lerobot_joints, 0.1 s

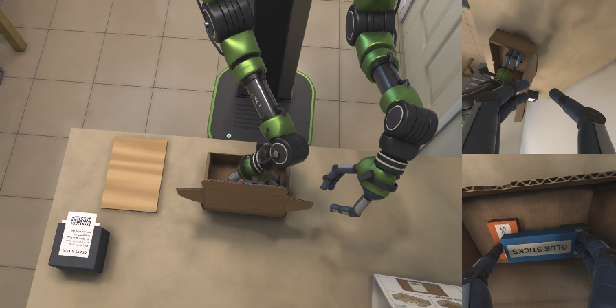R joints -32 31 47 -38 -95 -54, 586 7 36, 14 0 -99, -3 100 0, 117, tips 0 -68 145, 12 66 146, -12 66 147. L joints 9 15 101 23 -69 -155, 646 187 250, 19 -58 -79, 95 32 -1, 32, tips 0 25 146, 12 -24 147, -12 -24 147. Torso joints 781. Base. Camera 947 14 1193, -37 -7 -93, -13 99 -2
{"right_j1.pos": -32.4, "right_j2.pos": 31.3, "right_j3.pos": 47.5, "right_j4.pos": -37.8, "right_j5.pos": -94.7, "right_j6.pos": -54.1, "right_grip.pos": 93, "right_thumb_x.pos": 0.0, "right_thumb_y.pos": -67.7, "right_thumb_z.pos": 145.2, "right_index_x.pos": 11.5, "right_index_y.pos": 66.5, "right_index_z.pos": 146.4, "right_middle_x.pos": -11.5, "right_middle_y.pos": 66.2, "right_middle_z.pos": 146.6, "left_j1.pos": 9.1, "left_j2.pos": 15.3, "left_j3.pos": 101.0, "left_j4.pos": 22.6, "left_j5.pos": -68.6, "left_j6.pos": -155.1, "left_grip.pos": 25, "left_thumb_x.pos": 0.0, "left_thumb_y.pos": 25.4, "left_thumb_z.pos": 145.6, "left_index_x.pos": 11.5, "left_index_y.pos": -23.9, "left_index_z.pos": 146.7, "left_middle_x.pos": -11.5, "left_middle_y.pos": -23.6, "left_middle_z.pos": 146.7, "t1.pos": 781.0, "forward.pos": 0.0, "left.pos": 0.0, "turn_left.pos": 0.0}

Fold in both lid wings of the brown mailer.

{"right_j1.pos": -33.3, "right_j2.pos": 26.7, "right_j3.pos": 58.7, "right_j4.pos": -39.9, "right_j5.pos": -97.6, "right_j6.pos": -55.0, "right_grip.pos": 93, "right_thumb_x.pos": 0.0, "right_thumb_y.pos": -68.0, "right_thumb_z.pos": 145.2, "right_index_x.pos": 11.5, "right_index_y.pos": 66.4, "right_index_z.pos": 146.2, "right_middle_x.pos": -11.5, "right_middle_y.pos": 65.3, "right_middle_z.pos": 146.8, "left_j1.pos": 9.1, "left_j2.pos": 15.2, "left_j3.pos": 101.1, "left_j4.pos": 22.6, "left_j5.pos": -68.6, "left_j6.pos": -155.1, "left_grip.pos": 25, "left_thumb_x.pos": 0.0, "left_thumb_y.pos": 25.4, "left_thumb_z.pos": 145.5, "left_index_x.pos": 11.5, "left_index_y.pos": -24.6, "left_index_z.pos": 146.6, "left_middle_x.pos": -11.5, "left_middle_y.pos": -23.5, "left_middle_z.pos": 146.6, "t1.pos": 781.0, "forward.pos": 0.1, "left.pos": -0.1, "turn_left.pos": 0.0}
